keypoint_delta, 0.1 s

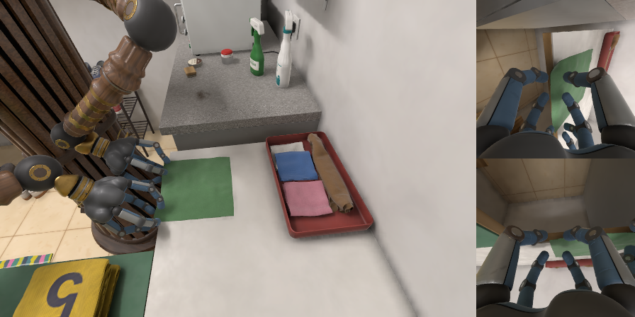R -285 580 316, 63 78 3, 56 -47 68, 51, tips 0 -35 179, 35 0 179, 0 35 179, -35 0 179. L -302 585 497, 77 64 4, 42 -55 72, 49, tips 0 34 179, 34 0 178, 0 -34 178, -34 0 178. Base. Camera 1419, -4 74 68, 100 5 0

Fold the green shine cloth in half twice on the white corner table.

R496510503513493505502495503t500500500i500501500m500500500r500500500 L501507499502494508502499499t500500500i500500500m500500500r500500500 B500500500
